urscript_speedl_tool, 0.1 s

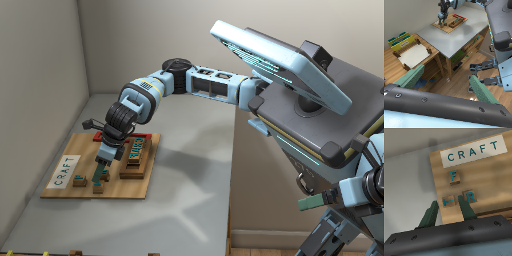R -314 922 1462, -43 90 3, 8 0 100, 48. L 239 662 923, -52 62 58, 84 24 49, 110. Base. Camera 993, -2 47 88, 100 4 0

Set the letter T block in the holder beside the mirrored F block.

speedl(in_tool([-0.004, -0.002, 0.009, 0.00, 0.00, 0.00]), a=5) # right
rq_move(144) # right
speedl(in_tool([0.000, 0.000, 0.000, 0.00, 0.00, 0.00]), a=5) # left
rq_move(0) # left
set_base([0.000, 0.000, 0.00])
